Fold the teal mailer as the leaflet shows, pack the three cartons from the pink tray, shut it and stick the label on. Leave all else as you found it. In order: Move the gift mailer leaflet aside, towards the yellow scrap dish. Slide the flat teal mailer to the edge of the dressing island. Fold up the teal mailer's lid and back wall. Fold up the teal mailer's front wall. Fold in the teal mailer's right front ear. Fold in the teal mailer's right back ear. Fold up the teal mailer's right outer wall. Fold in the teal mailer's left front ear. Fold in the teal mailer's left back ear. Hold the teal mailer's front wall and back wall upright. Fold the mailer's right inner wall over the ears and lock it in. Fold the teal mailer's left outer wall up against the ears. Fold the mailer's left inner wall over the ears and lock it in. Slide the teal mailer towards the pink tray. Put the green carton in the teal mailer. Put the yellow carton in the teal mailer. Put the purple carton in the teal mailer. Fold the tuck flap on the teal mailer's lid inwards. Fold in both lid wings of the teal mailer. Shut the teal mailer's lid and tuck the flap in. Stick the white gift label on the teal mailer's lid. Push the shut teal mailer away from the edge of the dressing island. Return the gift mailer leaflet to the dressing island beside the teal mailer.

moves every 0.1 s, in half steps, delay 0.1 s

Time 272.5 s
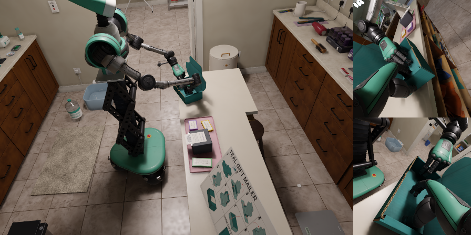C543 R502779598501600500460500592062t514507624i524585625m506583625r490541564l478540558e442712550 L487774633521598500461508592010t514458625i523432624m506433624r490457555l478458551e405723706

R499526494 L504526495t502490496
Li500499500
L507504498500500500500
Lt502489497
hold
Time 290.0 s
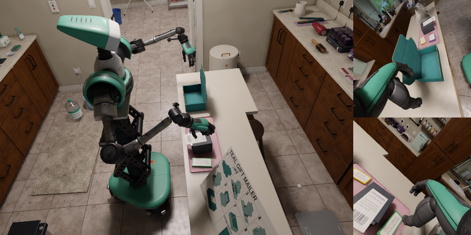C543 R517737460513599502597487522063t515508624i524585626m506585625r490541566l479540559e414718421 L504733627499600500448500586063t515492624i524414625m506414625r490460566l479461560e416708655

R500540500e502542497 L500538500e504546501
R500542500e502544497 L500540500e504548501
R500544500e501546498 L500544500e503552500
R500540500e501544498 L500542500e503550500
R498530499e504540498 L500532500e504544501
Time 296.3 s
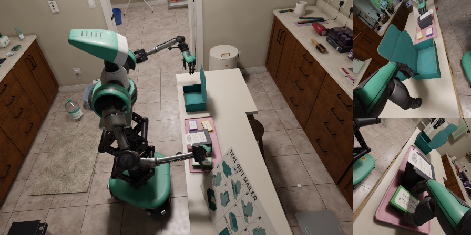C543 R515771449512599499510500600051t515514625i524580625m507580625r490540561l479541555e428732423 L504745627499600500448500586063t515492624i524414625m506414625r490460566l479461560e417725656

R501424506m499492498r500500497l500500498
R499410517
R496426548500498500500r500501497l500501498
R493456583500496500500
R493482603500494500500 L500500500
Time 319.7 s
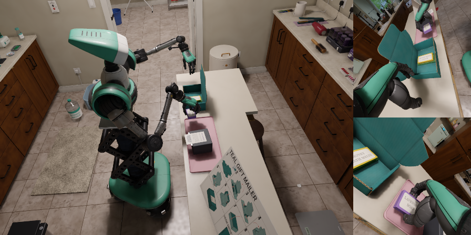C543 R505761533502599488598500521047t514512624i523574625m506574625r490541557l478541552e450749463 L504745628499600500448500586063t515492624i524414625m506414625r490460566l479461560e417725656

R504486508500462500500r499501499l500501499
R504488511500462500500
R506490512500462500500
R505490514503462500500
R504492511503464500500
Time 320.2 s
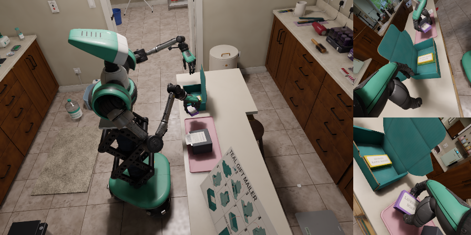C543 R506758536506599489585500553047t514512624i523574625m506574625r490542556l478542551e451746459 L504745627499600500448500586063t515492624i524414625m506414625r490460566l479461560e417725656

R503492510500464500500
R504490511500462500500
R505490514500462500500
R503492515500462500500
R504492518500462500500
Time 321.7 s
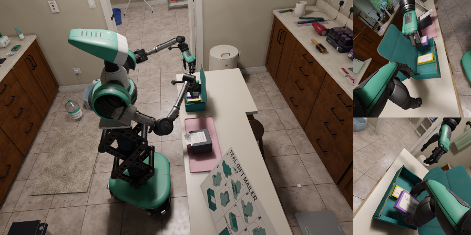C543 R508755579512599499499501600047t514512624i523574625m506574625r490542556l478542551e466734484 L504745627499600500448499586063t515492624i524414625m506414625r490460566l479461560e417725656

R497502566503480500500
hold
hold
hold
hold
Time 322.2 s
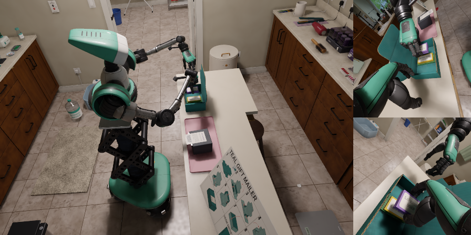C543 R508756584512599501493500600047t514512624i523574625m506574625r490542556l478542551e467732491 L504745627499600500448499586063t515492624i524414625m506414625r490460566l479461560e417725656

hold
R510522500
R517546501
R514562498
R506560499
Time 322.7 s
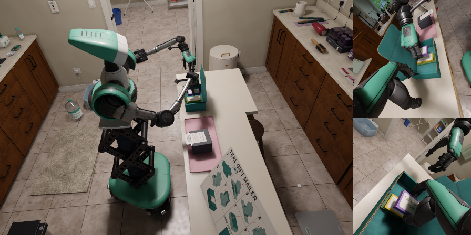C543 R511765584512599501493499600047t514512624i523574625m506574625r490542556l478542551e465734492 L504745627499600500448500586063t515492624i524414625m506414625r490460566l479461560e417725656

R501548498
R498532499
R498518499
R500510500
R500504500
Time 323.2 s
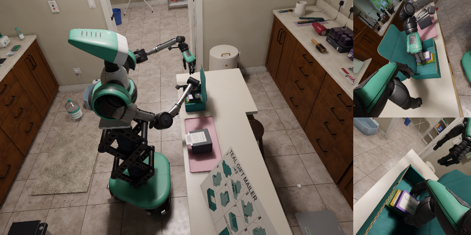C543 R511772584512599501493499600047t514512624i523574625m506574625r490542556l478542551e464737492 L504745627499600500448500586063t515492624i524414625m506414625r490460566l479461560e417725656

hold
hold
R500500500t500513499i500493499m500494499r500501500
Rt500504500i500498500m500498500
Rt500499500i500501500m500501500r500499500
Rt500499500i500501500r500499500
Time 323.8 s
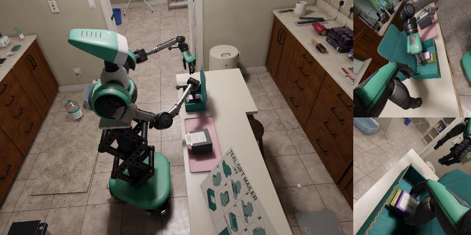C543 R511772584512599501493499600051t513510624i523575626m506575625r490542556l478542551e464737492 L504745627499600500448500586063t515492624i524414625m506414625r490460566l479461560e417725656

Rt500498500i500502500m500502500
Rt500498500i500503500m500502500
Rt501495500i500507500m500507500r500500501l500499501
Rt501496500i500509500m500509500r500498503
Rt501499500r500499506l501498505
Rt501502500r500499504l501499503
R498494499r500500503l501499503
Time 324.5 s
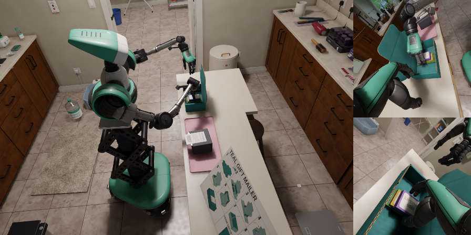C543 R511772584512599501493499600064t514506624i523585626m506585625r490540561l478540555e464737492 L504745627499600500448500586063t515492624i524414625m506414625r490460566l479461560e417725656

R496468499r500500502l500499504
R491438498t500501500r500500502
R490422500t500501500r500500502l500500504
R489422491499502502500r500500502l501500502
R485438461499514504500r500500502
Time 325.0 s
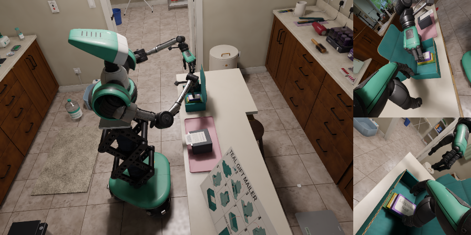C543 R509758584512599501494499600062t515508624i523585626m506585625r490540564l478539559e466733491 L504745627499600500448500586063t515492624i524414625m506414625r490460566l479461560e417725656

R481454424501528508500r500500502
R478466404501536511500e491518414
R476466400501536511500e490508409
R476468400501536511500e486506413
R478470402502536514500
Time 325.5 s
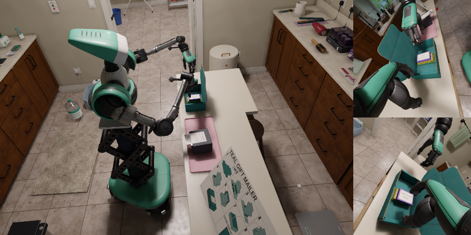C543 R503748561505600501523498597062t515508624i523585626m506585625r490540566l479539560e464736471 L504745627499600500448500586063t515492624i524414625m506414625r490460566l479461560e417725656

R488474405506534515500
R497476406512532514500
R506482408517530514500
R509484411520530513500
R513486411522528514500
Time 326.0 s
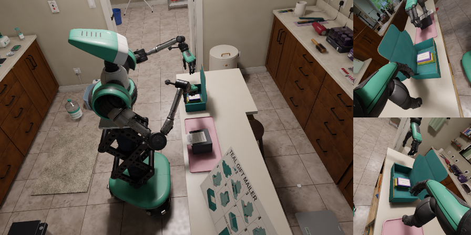C543 R502742541496599511547492588062t515508624i523585626m506585625r490540566l479539560e454740451 L504745627499600500448500586063t515492624i524414625m506414625r490460566l479461560e417725656

R514486414522528514500
R514488414523528513500
R511488415523528513500
R512488413523526513500
R512486413523526513500
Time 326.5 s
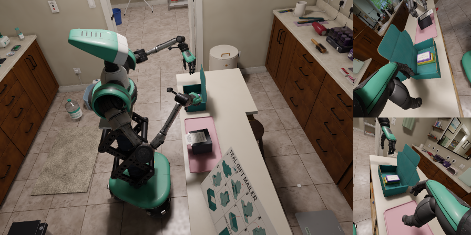C543 R505738517490593535571482568062t515508624i523585626m506585625r490540566l479539560e438741436 L504745627499600500448500586063t515492624i524414625m506414625r490460566l479461560e417725656

R514488414523528513500
R512488416520528513500
R511488415520528513500
R511486415523526513500
R511488415523526513500e454512494
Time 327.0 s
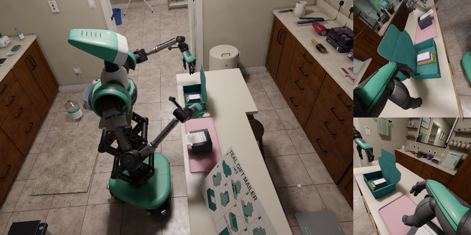C543 R508734496492583556587479544062t515508624i523585626m506585625r490540566l479539560e424742429 L504745627499600500448500586063t515492624i524414625m506414625r490460566l479461560e417725656

R510490422521526512500
R505494451512516507500
R502498481505506504500
hold
hold
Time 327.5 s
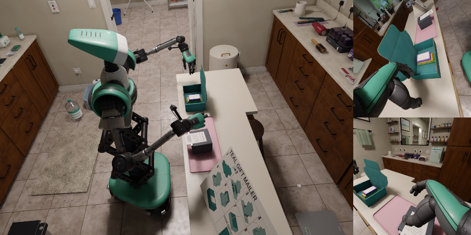C543 R509732485495576565593480531062t515508624i523585626m506585625r490540566l479539560e419743429 L504745627499600500448500586063t515492624i524414625m506414625r490460566l479461560e417725656

hold
hold
B499502500
B498507500
B496515500
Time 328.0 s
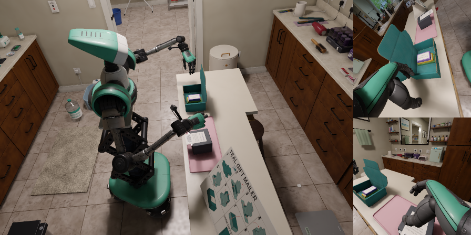C543 R509733486495576565593480531062t515508624i523585626m506585625r490540566l479539560e418743430 L503745628499600500448499586063t515492624i524414625m506414625r490460566l479461560e417725657

B493524501
B490532501
B489538501
B487543501
B486547502
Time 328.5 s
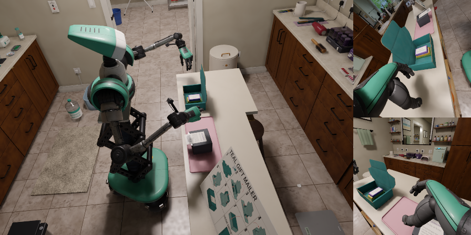C543 R503732503495576565593480531062t515508624i523585626m506585625r490540566l479539560e413743447 L497745645499600500448499586063t515492624i524414625m506414625r490460566l479461560e410725673

B485550502
B486550502
B486550501
B486547501
B487543501
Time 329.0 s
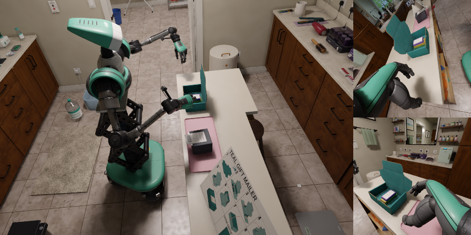C543 R494732529494576565593480532062t515508624i523585626m506585625r490540566l479539560e404743472 L488745671499600500448500585063t515492624i524414625m506414625r490460566l479461560e401725698

B489537501
B491531501
B493524501
B495515501
B498507500
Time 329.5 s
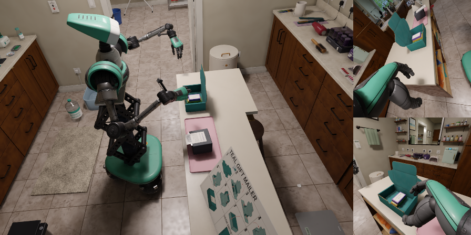C543 R489732544494576564593480532062t515508624i523585626m506585625r490540566l479539560e399743486 L482745686499600499447500585063t515492624i524414625m506414625r490460566l479461560e395725712

hold
hold
hold
hold
hold
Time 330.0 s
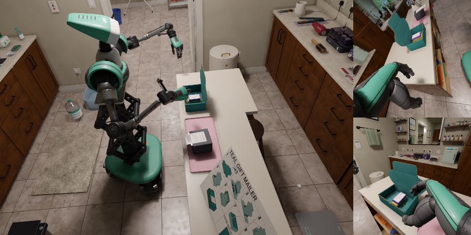C543 R489732544494576565593480532062t515508624i523585626m506585625r490540566l479539560e399743486 L482745686499600500447500585063t515492624i524414625m506414625r490460566l479461560e395725713

R536476503507502508500t500506500i500495500m500494500 L508502458498510493500t500495500i500506500m500505500
R574456502515506517500t500512500i500489500m500489500 L519504411494518488500t500489500i500511500m500511500
R594444500520506520500t500512500i500489500m500488500 L527506387494524485500t500489500i500512500m500512500
R594444502520508520500t500511500i500488500m500488500 L528506390492524484500t500489500i500511500m500512500
R592442506518508519500t500510500i500494500m500494500 L522506390492524484500t500492500i500505500m500505500
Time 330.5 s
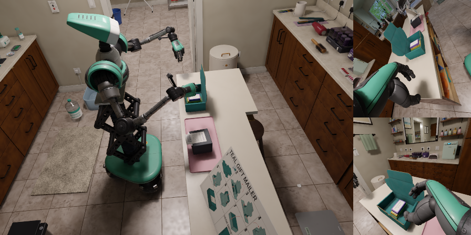C543 R506722544487567573596489527037t515520624i523573626m506572626r490540566l479539560e417737489 L487746665508600495461508592039t515481625i524427625m506427625r490460566l479461560e401731707

R589442509518508519500i500494500m500494500 L520506394492522484500t500497500i500504500m500504500
R589452519518508519500t500503500i500496500 L521504392494522482500i500501500m501500500
R588468530516508515500t500501499m500497499 L524506392494524482500t501494498i500505499m500505499r500500499l500500499
R574502555510506510500t501511497i499493498m500493497r500500498l500501498 L525506390492524484500t500498500i500501500m500501500r499500500l500499500
R553528569t500502499i500498499m500498499r500501500l500500499 L524506392491522483500t500494499i500503499m500503499r500500499l500500499
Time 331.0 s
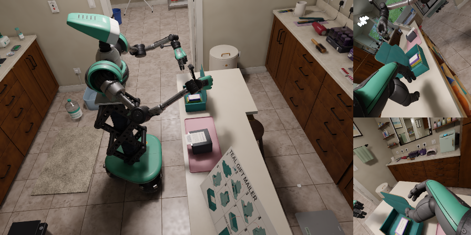C543 R527713551482554582598500521021t515529623i523565625m506565624r490540566l479539559e438727501 L493748637520597486483517597026t515474624i524433625m506432625r490460566l479461559e412738696

R528526552t501508498i500495499m500496499r500500498l500500498 L522510393492522484500t500501501i500498501m500499501r500500501l500500501
R508508522501502498500t501512497i500494499m500495499r500500497l500500497 L525518396494520485500
Rt501511497r500500497l501500497 L536538411496514489500
Rt499492503i500505501m500505502r500500502l500500502 L540556429498508493500
Rr500500502 L529544462501504496500t500501500
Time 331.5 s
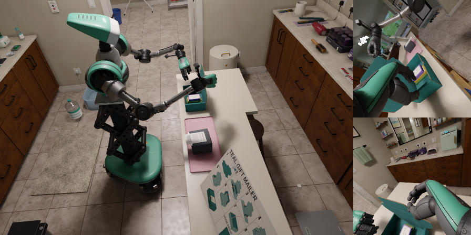C543 R531716557483553583598501520004t516540621i523559624m506559623r490540563l479539557e440728505 L501755612527594478500523597028t515475625i524431626m506431626r490460566l479461560e421742682

Rr500500502 L511520489
Rr500500501
Rt500498500
Rr500500501
hold
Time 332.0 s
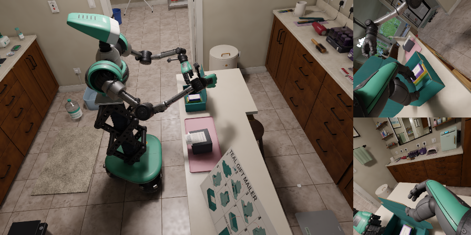C543 R531716558483553583598500520023t515528624i523565625m506566625r490540566l478539559e440728505 L503758611528593479500522598029t515475624i524431626m506431626r490460566l479461560e422743680

R497508510 L499514502506498502500
R491522531501500498500 L498540503519494502500
R486534550 L495562504529492502500
R487536556 L497570500532490502500
R490528543 L500554497524492501500
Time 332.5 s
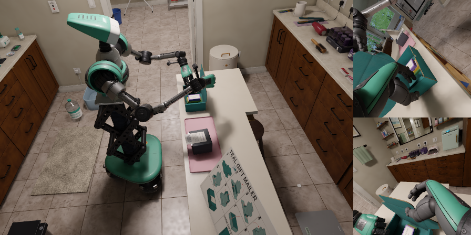C543 R529723567483553583598500520023t515528624i523565625m506566625r490540566l478539559e438733507 L502771612527596499494503600029t515475624i524431626m506431626r490460566l479461560e422743680

R496512522 L500526497
hold
R500498500
hold
hold
Rt500503500i500498500m500497500 L500502503496502499500t500497500i500505500m500504500
